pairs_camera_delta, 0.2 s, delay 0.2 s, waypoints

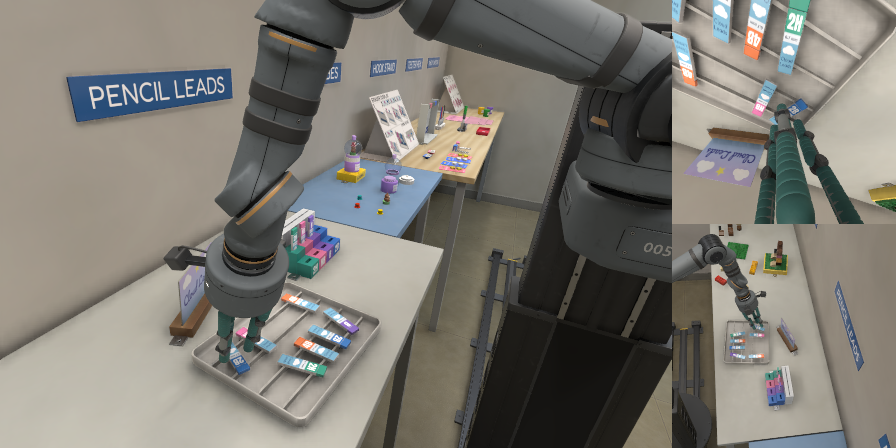R -157 183 599, -26 73 64, 55 65 -52, 30. Base. Camera 1293, 5 -90 -43

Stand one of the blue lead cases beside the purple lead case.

position x=-3 y=+11 z=+10 rotation rx=+0.1 ry=-0.1 rz=+0.1 | base forward=+0 left=+0 turn_left=+0.0
